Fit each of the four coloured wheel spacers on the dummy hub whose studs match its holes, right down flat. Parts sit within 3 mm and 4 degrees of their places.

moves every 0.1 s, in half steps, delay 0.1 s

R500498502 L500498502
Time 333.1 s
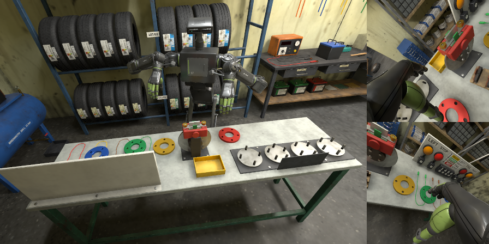C538 R453634501500600500474500403096t515488623i521606624m504606625r487607622l472604602e401614568 L552640461500600500525500597096t515512623i521394624m504394625r487393622l472396602e618632509

hold
Ri501500500r500489501l500498501
Ri502500500m501500500r500458494l502476507
Ri502500500m502500500r502437467l506446496
Rm502500500r503450448l507439468
Rl505462455
Rl501489465
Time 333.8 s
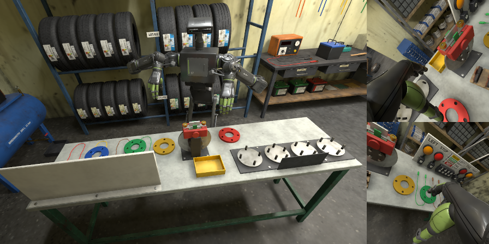C538 R453634501500600500474500403096t515488623i523605624m506606625r489543590l477549597e401614568 L552640461500600500525500597096t515512623i521394624m504394625r487393622l472396602e617632509

Rl500500486
Rt500501500i500499500m500499500r500501495l500501494
R492508493t500512501i500485501m500488500
R481526480
R467546465498500500500t500514501i501487500m500488500r500500499
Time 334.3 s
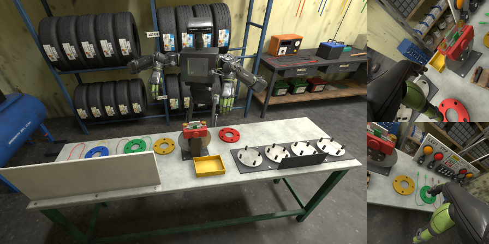C538 R452635501500600500474500403096t515491624i523601625m506603625r490540567l478539561e401614569 L552640461500600500525500597096t515512623i521394624m504394625r487393622l472396602e617632509

R453558454t500512500i501496500m500488500
R448562450t500506500i500495500m500495500
R448562448498500502500t500505500i500496500m500495500
R448562448496500502500t500504500i500497500l500500499
R450562446t501513499i500495500m500494499r500500498l501501498
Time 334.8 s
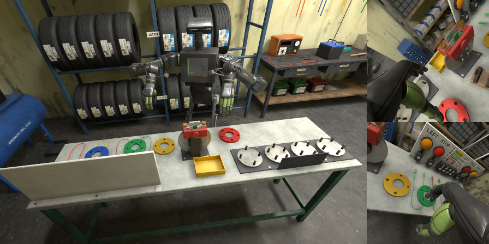C538 R440650488500600499474499403065t515507624i524586625m506588625r490540566l478539560e401622571 L552640461500600500525500597096t515512623i521394624m504394625r487393622l472396602e617632509

R450564448t500504500i500497500m500498500r500500499l501500500
R450564448t500497500i500501500r500500501
R450566450496500500500i500502500r500500501l500500501e511522485
R454568450e513522483
R455572454496500502500e516524481
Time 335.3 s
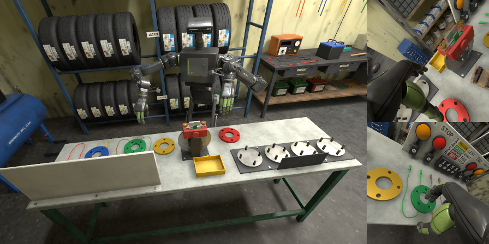C538 R426668473500600498474498403058t515511624i524584625m506584625r490540566l479539560e403628569 L552640461500600500525500597096t515512623i521394624m504394625r487393622l472396602e617632509

R459574455
R463574459 L502498502
R469570465496502500500
R476558474
R483544483
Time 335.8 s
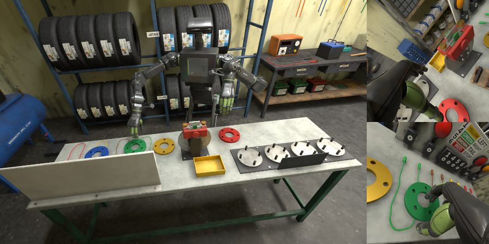C538 R415688462499600496474496403060t515509624i524584625m506584625r490540566l479539560e408636563 L552640461500600500525500597096t515512623i521394624m504394625r487393622l472396602e618632509

R493524491
R498508498
hold
hold
hold
hold
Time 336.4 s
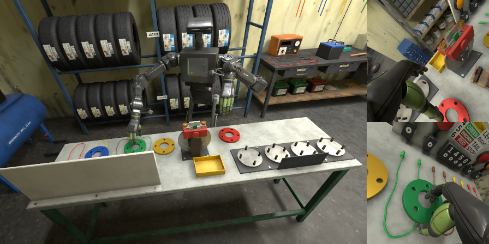C538 R413695459499600495474495404060t515509624i524584625m506584625r490540566l479539560e411639561 L552640461500600500525500597096t515512623i521394624m504394625r487393622l472396602e618632509

R502496502
R502494502
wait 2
R502500502
R500512504
R500526504
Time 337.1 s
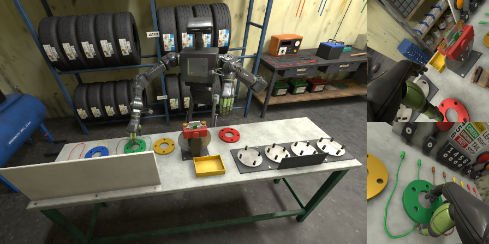C538 R413695459499600495474495404060t515509624i524584625m506584625r490540566l479539560e411639561 L552640461500600500525500597096t515512623i521394624m504394625r487393622l472396602e618632509

R500530504500498502500
R500526504t500501500
R500522504t500507500i500497500m500497500r500500499l500500499
R500516502t500503500r499500500l500499500
R502508502t500509500i500496500m500496499r500500499l500500499
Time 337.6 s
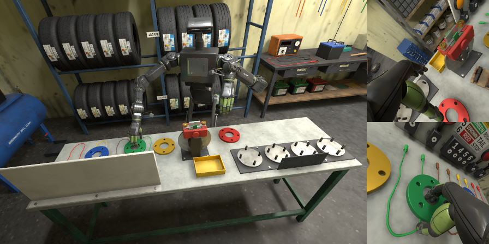C538 R413702459498600495475495403057t515510624i524583625m506583625r490540566l479539559e412642561 L552640461500600500525500597096t515512623i521394624m504394625r487393622l472396602e618632509

R500508502t501518498i499493499m500493498r500500497l500500498
Rt501501500i500501500m501500500r500500501l500501500
Rt501498500i500502500m500502501r500500501l500500501
Rt500502501i500496501m500497501
R502502504i500495500m500495500
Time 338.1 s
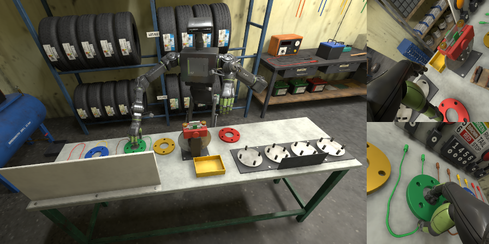C538 R413702459498600495475495403049t515516624i524581625m506580625r490540566l478539559e412642560 L552640461500600500525500597096t515512623i521394624m504394625r487393622l472396602e617632509

R502498506i500495500m500495500
R500498504t501504500i500494500m500495500
Rt501505500i500499500m500495500
Rt500502500m500499500
Rt501513498i500495499m500496499r500500499l501500499
Rt502524494i499488498m500490497r500500497l501500497
Rt503531491i499484497m499486495
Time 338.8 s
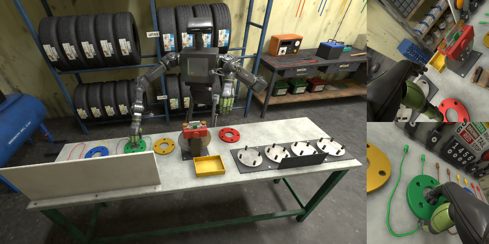C538 R413702459498600495475495403041t515519625i524575626m506574626r490540566l478539559e412642561 L552640461500600500525500597096t515512623i521394624m504394625r487393622l472396602e618632509

Rt503529491r500500497l501500497
Rt503530491i498483496m499484495r500500497l501501498
Rl501501498
Rr500500497l500500498
hold
Rr500501497l500500498
R500494502 L496496504
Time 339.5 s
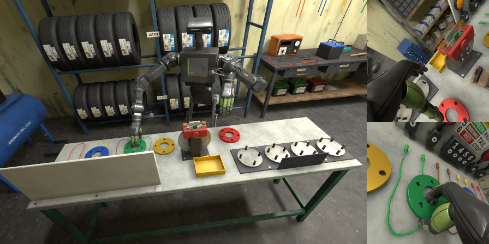C538 R413702459498600495475495403038t515521624i523574625m506573625r490540559l479539554e412642561 L552640461500600500525500597096t515512623i521394624m504394625r487393622l472396602e618632509

R502476502 L475490514
R506450504r499501498l500501499e488476503 L448484526
R525430516 L423494536e450482472
R546418532 L410514541e446488474
R563424543m499484494r500502499l500501499 L414538541498500500500e441510479
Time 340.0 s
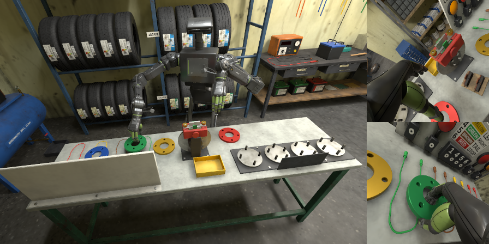C538 R416692462498600496475496403038t515521624i523574625m507573626r490541556l478541552e409638562 L539639466500600500525500597096t515512623i521394624m504394625r487393622l472396602e610630505

R571430546 L425560536
R576440548498500500500 L438576529500500500500
R576442548 L448586524
R574450548 L460590519
R571458544 L471586516
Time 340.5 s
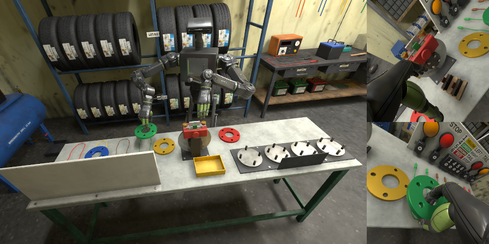C538 R435677474499600495474495403038t515521624i523574625m506573626r490543556l478542551e404633568 L521658474500600500525500597096t515512623i521394624m504394625r487393622l472396602e597637502

R555470534 L483570511
R540480525 L489548507
R523488514 L496524504
hold
Rt502530491
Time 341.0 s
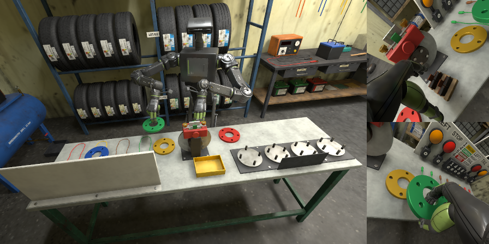C538 R446672481499600495474495403038t515521624i523574625m506573626r490543556l478542551e404633568 L516672475500600500525500597096t515512623i521394624m504394625r487393622l472396602e595646505

hold
hold
hold
L504496504
R502494502496500502500 L504494504
hold
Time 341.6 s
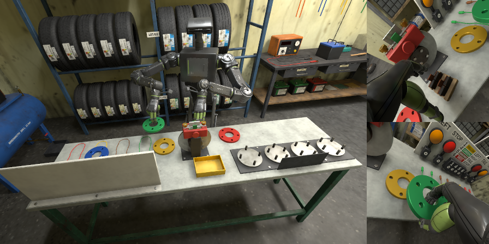C538 R445672481499600496474495403037t514521624i523574625m506573626r490543556l478542551e404633568 L517672475500600500525500597096t515512623i521394624m504394625r487393622l472396602e595646505

hold
hold
B500499500
B501496501
L502498502 B502491502
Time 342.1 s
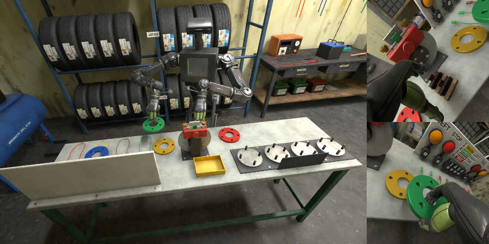C538 R445672481498600495474494403037t514521624i523574625m506573626r490543556l478542551e404633568 L517672476500600500525500597096t515512623i521394624m504394625r487393622l472396602e595646505

B504486504
B505481505
B506477506
R498496502 B507472507
B509467508
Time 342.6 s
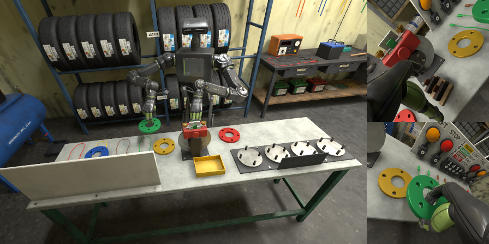C538 R438672480498600495476494403037t514521624i523574625m506573626r490543556l478542551e396633566 L509672475500600500523500597096t515512623i521394624m504394625r487393622l472396602e588646506

B510463509
B511460510
B512456511
B513452512
B514448513
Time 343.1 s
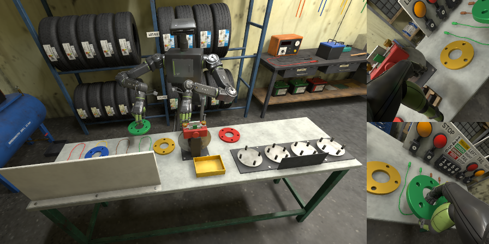C538 R420672476499600495480494402037t514521624i523574625m506573626r490543556l478542551e376633561 L492672474500600500519500598096t515512623i521394624m504394625r487393622l472396602e570646508

B515445513
B515443514
B516441515
B516439516
B517436516
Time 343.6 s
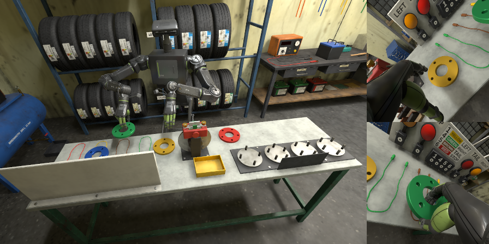C538 R395672470499600494485494401037t514521624i523574625m506573626r490543556l478542551e348633553 L466672472500600500514500599096t515512623i521394624m504394625r487393622l472396602e544646510

B518434516
B518434516
B518433516
B518432517
Ri500484497m499483493 B519432517
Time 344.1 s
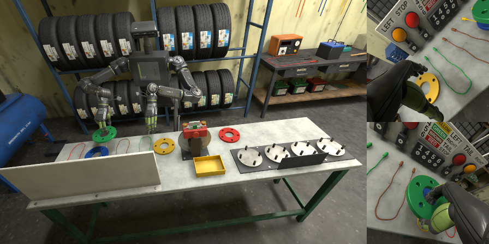C538 R366672461499600494491494401037t514521624i523574625m506573626r490543556l478542551e314633541 L437672467500600500508500600096t515512623i521394624m504394625r487393622l472396602e513646510

B519433517
B518433517
B518435517
B518436516
B517437515
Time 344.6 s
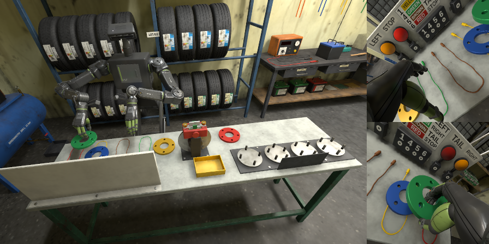C538 R337672450500600494498494400038t514521624i524574626m506573626r490543556l478542551e281633526 L408672461500600500502500600096t515512623i521394624m504394625r487393622l472396602e481646509

B516439515
B515442515
B515445514
B514447513
B513451512
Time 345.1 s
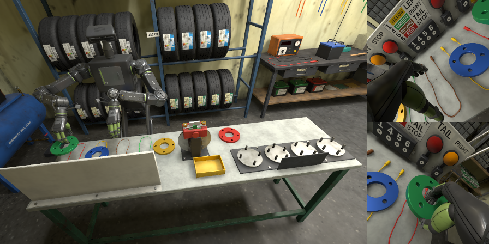C538 R313672439500600494503494400038t514521624i524574626m506573626r490543556l478542551e252633512 L383672454500600500496500600096t515512623i521394624m504394625r487393622l472396602e453646505

B512454511
B511459510
B510463510
B509467509
B508471507
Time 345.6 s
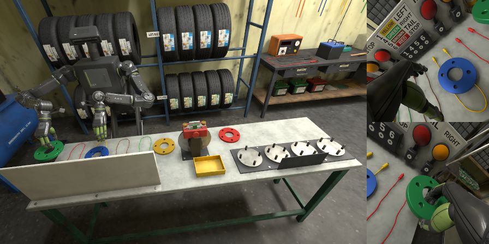C538 R296672430500600494507494400038t514521624i524574626m506573626r490543556l478542551e231633500 L365672448500600500492500600096t515512623i521394624m504394625r487393622l472396602e432646502

B506475506
B505479505
B504485504
B503490503
B502495501
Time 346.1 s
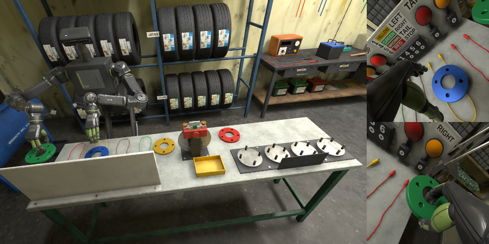C538 R287672426501600494509494401038t514521624i524574626m506573626r490543556l478542551e220633494 L356672445500600500490500600096t515512623i521394624m504394625r487393622l472396602e421646500

hold
hold
hold
hold
hold
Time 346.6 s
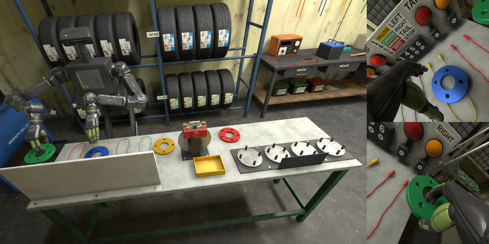C538 R287672425500600494509494401038t514521624i524574626m506573626r490543556l478542551e219633493 L356672445500600500490500600096t515512623i521394624m504394625r487393622l472396602e420646499

hold
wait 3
Li501500500r500508501l500501501
Li502500500m501500500r500538496l502520507
Li502500500m502500500r502563471l505552498
Lr502553450l507562471
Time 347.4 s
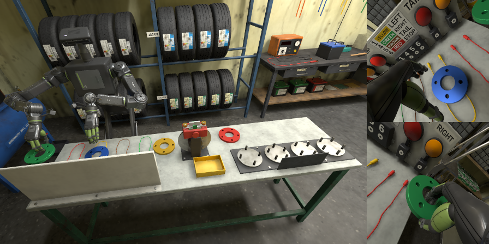C538 R287672425500600494509494401038t514521624i524574626m506573626r490543556l478542551e219633493 L356672444500600500490500600096t515512623i522395624m504394625r487408623l472401605e420646499

Lr502525452l505540452
Lr501504474l502513464
Rt504530491i499484496 Ll500500483
Lr500500498
R506480502 L498514504498502500500t500489501i500515501m500512500r500500498l500499497
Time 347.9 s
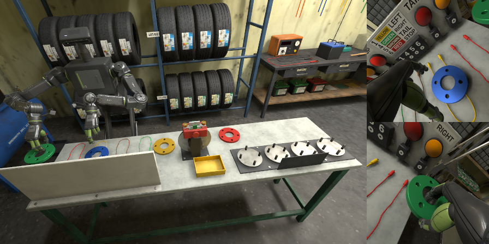C538 R287672425500600494509494401038t514521624i524574626m506573626r490543556l478542551e219633493 L356672444500600500490500600096t515512623i523394624m506394625r490460568l478462563e420646499

R512452503 L491542509496504500500t500488501
R518422503 L487568513496508500500t500486501i501512500m500512500
R522402504 L485584515494510500500t500488500m500512500
R522394504 L487578511494508500500t500495500i500505500m500505500l501500500
R522390504 L491560509496506502500t500495500i500505500m500505500
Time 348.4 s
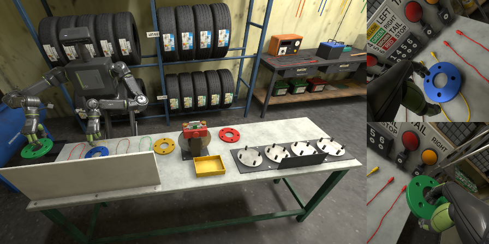C538 R290659426501600494509494401038t515521625i524574626m506573626r490543556l478542551e221628489 L353685446500600497495503600072t515496625i524410625m506409625r490460566l478461560e420653504

R520392504e528448472 L496536506496504502500t500497500i500502500
R520398504e526448476 L500514504t500487499i500505500m500507499r500500498l500500498e502502504
R518414503e526458480 Lt500496500i500503500m500502500r500500499l500500499
R518436503e523468484 Lt500502500i500501500r500500501l500500501
R512462503 Ll500500501
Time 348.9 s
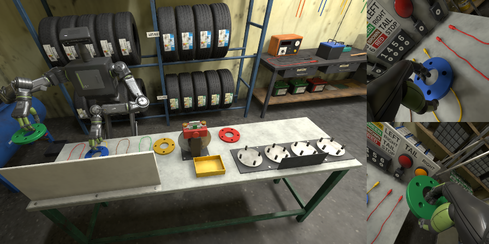C538 R295632426501600494509494401038t515521625i524574626m506573626r490543556l478542551e228616483 L352694447500600495498505600053t515485624i524417625m506417625r490460565l479461559e420657507

R506478502 Lr500500501
Lt500501500i500499500
L500498502
hold
hold
L502512502
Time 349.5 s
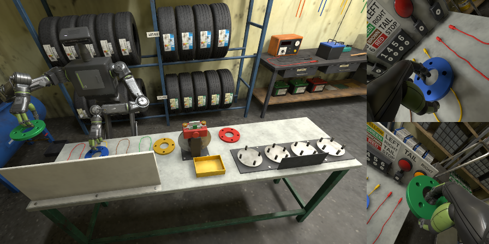C538 R297628426500600494509494401038t515521625i524574626m506573626r490543556l478542551e230613482 L352694447500600495498505600060t515491624i524416625m506416625r490460566l478461560e420657507

L502526504
L502530504
L502526504t500499500
L502520502t500492500i500504500m500504500r500500499l501500499
L502516504t500497500i500503500m500503500r500499500l501500500
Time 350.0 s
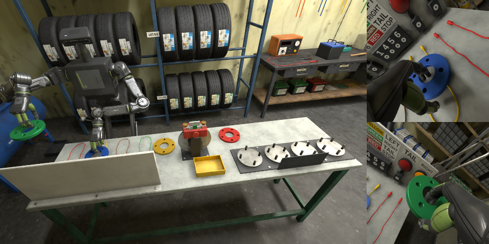C538 R297628426500600494509494401038t515521625i524574626m506573626r490543556l478542551e230613482 L352700447500600495498505600060t515491624i524416625m506416625r490460566l478461560e420659509

Lt500490499i500505500m500505499r500500499l500500499
L502502502500500498500t500502500i500501500m501500500r500500501l500500501
hold
Li500499500
Lt500497500i500505500m500505500
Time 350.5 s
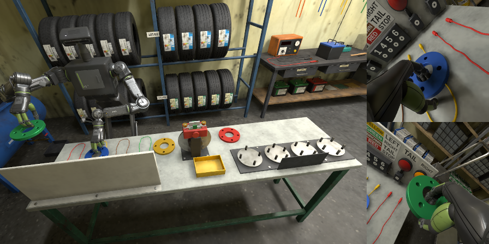C538 R297628426501600494509494401038t515521625i524574626m506573626r490543556l478542551e230613482 L352702447500600495498505600051t515485624i524420625m507419625r490460566l479461560e419660509

Rt502530491m499483492 L502500504t500496500
L502498504i500505500m500505500
Lt500496500i500499500m499500500r500500499
Lt500496500m500499500
L500496502t500496500
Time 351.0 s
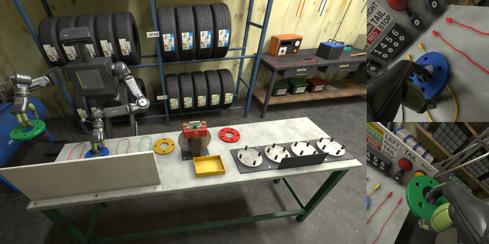C538 R297628426500600494509494401038t515521624i524574626m506573625r490543556l478542551e230614482 L352702447501600495498505600045t515482624i524422625m506423625r490460566l479461560e419660509

Lt500496500
Lt500496500
Li500503499m500503499l500500499
Lt501485497i499508499m499508498r500500498l500500497
Lt502474493i499513498m499513497r500500497l501500497
Lt502471491i499514498m499514496r500500497
Lt503470491i499514498m500515496r500500497l501499497
Li499514497r500500497
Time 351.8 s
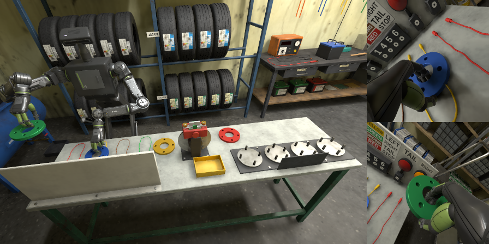C538 R297628426500600494509494401038t515521624i524574626m506573625r490543556l478542551e230613482 L352702447501600495498505600038t515477624i523425625m506425625r490460563l479461557e419660509

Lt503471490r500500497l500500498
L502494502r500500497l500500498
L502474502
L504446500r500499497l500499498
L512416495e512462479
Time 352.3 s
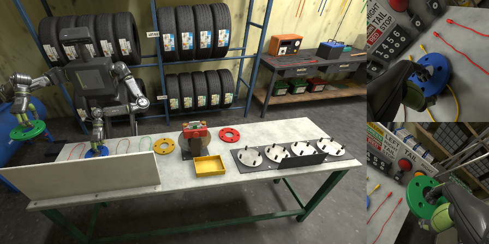C538 R297628426500600494509494401038t515521624i524574626m506573625r490543556l478542551e230614482 L352699447501600496498504600037t515476624i524424625m507424626r490460559l479460553e420659509

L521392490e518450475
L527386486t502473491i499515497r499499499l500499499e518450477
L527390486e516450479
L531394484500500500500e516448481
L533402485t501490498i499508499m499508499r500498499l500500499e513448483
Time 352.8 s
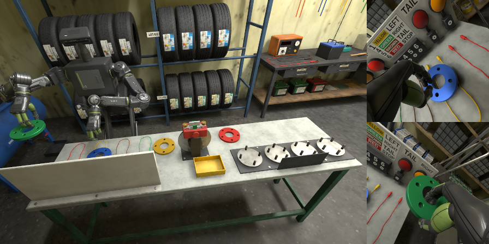C538 R297628426500600494509494401038t515521624i524574626m506573625r490543556l478542551e230613482 L358672444500600495499505600000t517452616i523438622m506438621r490459557l478458552e423647503

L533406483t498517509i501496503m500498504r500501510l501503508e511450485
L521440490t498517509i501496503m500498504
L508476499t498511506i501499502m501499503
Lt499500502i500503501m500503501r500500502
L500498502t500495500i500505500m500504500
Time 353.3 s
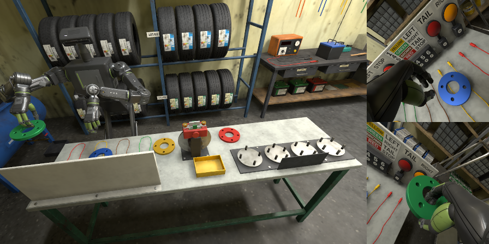C538 R297628426500600494509494401038t515521624i524574626m506573625r490543556l478542551e230613482 L364657441500600495499505600011t515464624i524437625m506439625r490460566l479461559e426638500

Lt500495500i500506500m500505500
Lt500495500i500506500m500505500
Lt500500501i500501500m500499500
L498514504t500518500i500487500m500485500
L496538506t501525500i500476500m500478500
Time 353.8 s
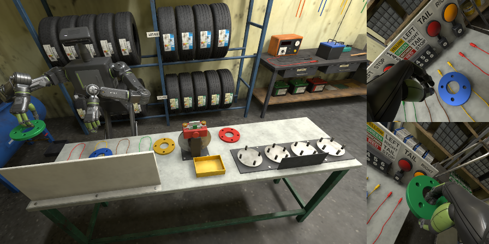C538 R297628426500600494509494401038t515521624i524574626m506573625r490543556l478542551e230613482 L364657440500600495499505600002t515459625i523443626m506443625r490460566l479461559e426638500

L494564506500502500500t501524500m500476500
L492580503t500518499i500485499m500484500
L490588505500502500500
L490588505i500496500
L492584505498502502500
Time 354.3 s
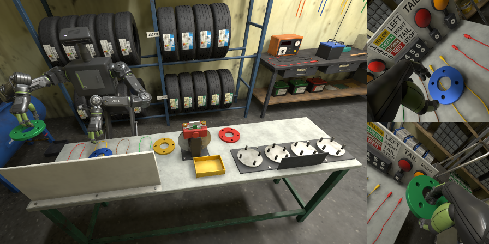C538 R297628426500600494509494401038t515521624i524574626m506573625r490543556l478542551e230613482 L361677441500600496500504600058t515489624i524417625m506416625r490460566l479461559e425646504

L492576503e499530518
L496560504498502500500
L498542504
L498522504
L500508502
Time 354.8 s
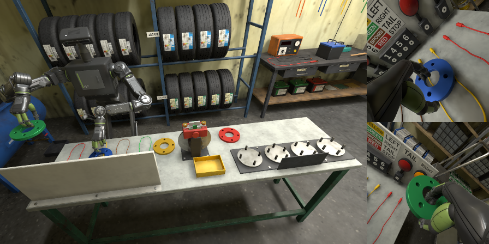C538 R297628426500600494509494401038t515521624i524574626m506573625r490543556l478542551e230614482 L360694441500600495501505600060t515490624i524416626m506415625r490460566l479461559e425654508

hold
hold
L504510504500502500500
L506524504
L504530504
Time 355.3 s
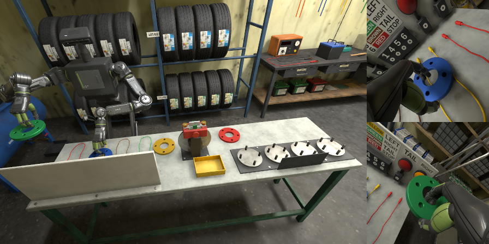C538 R297628426500600494509494401038t515521624i524574626m506573625r490543556l478542551e230614482 L360696442500600495502505600060t515490624i524416626m506415625r490460566l479461559e425655509

L502528504t500498500
L500522504t500492500i500503500m500503500r500500499
L500516502500500500500t500498500r501500500
Lt500492500i500504500m500504500r500500499l500499499
Lt500502500i500501500m500501500r500500501l500499500
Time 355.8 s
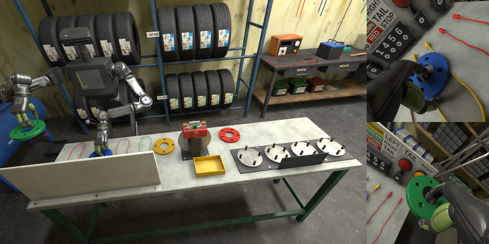C538 R297628426500600494509494401038t515521624i524574626m506573625r490543556l478542551e230614482 L360702442500600495502505600053t515486624i524418626m506418625r490460566l479461559e424658511

hold
Lt500503500l500500501
Lt500496500i500505500m500505500
L502500504
L502496504i500505500m500505500
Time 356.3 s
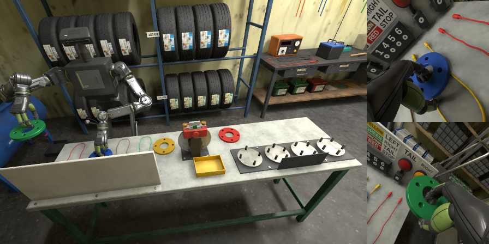C538 R297628426500600494509494401038t515521624i524574626m506573625r490543556l478542551e230614482 L360702442500600495502505600050t515486624i524422626m506421625r490460566l478461560e424658511

Lt500496500i500505500m500505500
Lt500496500i500501500m500501500
Lt500496500
Lt500499500i500502500m500502500
Lt501490498i499508499m500508498r500500498l500500499
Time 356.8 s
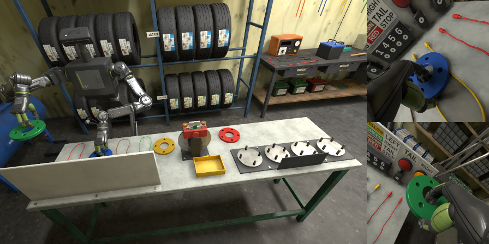C538 R297628426500600494509494401038t515521624i524574626m506573625r490543556l478542551e230614482 L360702442500600495502505600042t515481624i524424626m506424626r490460567l478461560e425658511

Lt502479495i499514497m499513496r500500497l501500497
Lt503471492i499516496m499516495r500500497
Lr500500497l501499497
Lt503471491i499516496m499515495r500500497
Lr500500497l500500498
Lr500500497l500500498
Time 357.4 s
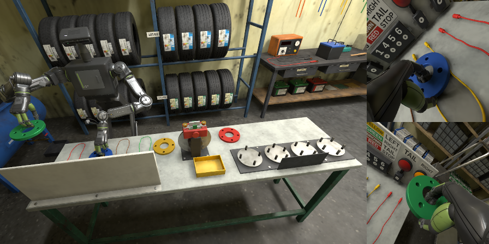C538 R297628426500600494509494401038t515521624i524574626m506573625r490543556l478542551e230614482 L360702442500600495502505600037t515479624i524427625m506427625r490460562l479460556e425658511

hold
Lt502471491r500499497l500499498
hold
hold
L498496502r500499498l500499498
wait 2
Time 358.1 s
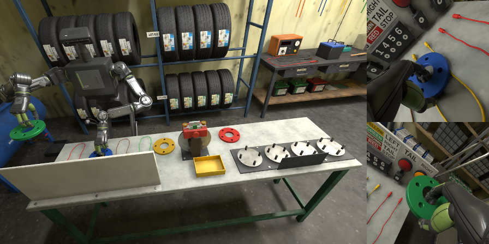C538 R297628426500600494509494401038t515521624i524574626m506573625r490543556l478542551e230614482 L360702442500600495502505600037t515479624i524427625m506427625r490458557l478459552e424658511

Rt503529491i499483495m499483493 Lr499499499
hold
L502484502
L504460502
L512432499
L526412496e525456488
